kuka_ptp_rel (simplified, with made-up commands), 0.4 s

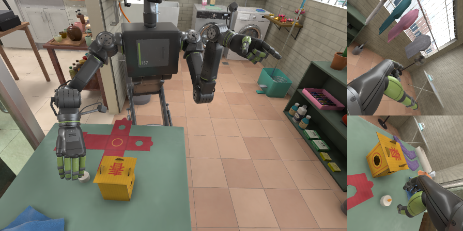R joints 43 40 -20 95 35 -81 -3, 593 -351 87, 15 -27 -95, 96 27 7, 50, tips 16 18 124, 21 81 126, 4 85 125, -12 84 122, -27 85 109. L joints 54 -2 1 129 -24 -98 91, 528 277 408, 97 -24 -4, -23 -97 12, 72, tips 15 12 123, 15 -105 124, 6 -43 74, -10 -40 66, -21 -39 60. Torso joints 334. Base. Camera 1010 -165 619, -73 24 -64, 26 96 6

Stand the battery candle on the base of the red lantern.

R: PTP_REL {A1 -3.53, A2 -0.26, A3 0.05, A4 -0.60, A5 -1.16, A6 4.08, A7 0.34}
R: GRIP(56.1)
R: SET_thumb({thumb_x -0.6, thumb_y -3.0, thumb_z -0.2})
R: SET_index({index_x 0.0, index_y 0.1, index_z 0.1})
R: SET_middle({middle_x 0.0, middle_y -1.3, middle_z 0.1})
L: GRIP(71.8)
